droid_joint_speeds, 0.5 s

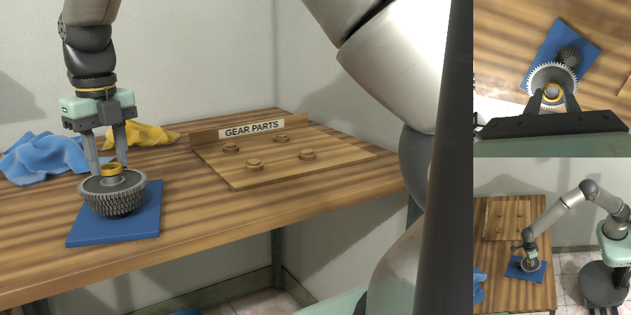R joints -24 38 -6 92 4 51 -3, 571 192 110, 0 0 -100, 34 -94 0, 41. Torso joints 485. Base. Camera -121 258 357, 85 -38 -35, -42 -90 -5

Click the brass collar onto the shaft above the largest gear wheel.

[0.01, 0.04, 0.01, 0.01, 0.00, -0.05, -0.01, 0.76, 0.000, 0.000, 0.000, 0.000]
